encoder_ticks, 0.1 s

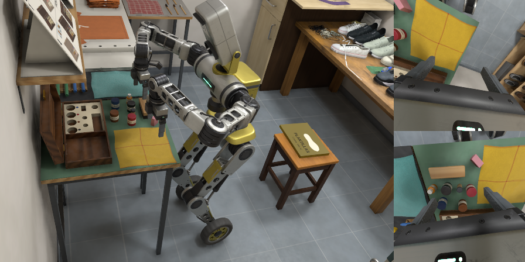R joints 98 58 -84 125 -79 98 -112, 347 -208 969, 0 0 -100, 0 100 0, 110. L joints 104 32 -86 107 -75 97 -104, 394 94 1008, 0 0 -100, 0 100 0, 110. Torso joints 355. Base. Camera 876 1111 1965, -43 -63 -65, -88 45 14
3160,2711,1096,3475,1148,3164,775,110,3236,2417,1067,3261,1196,3156,861,110,355,0,0,2048

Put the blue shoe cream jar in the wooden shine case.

3159,2711,1095,3474,1147,3164,774,110,3235,2417,1067,3260,1195,3156,860,110,355,-2,0,2048
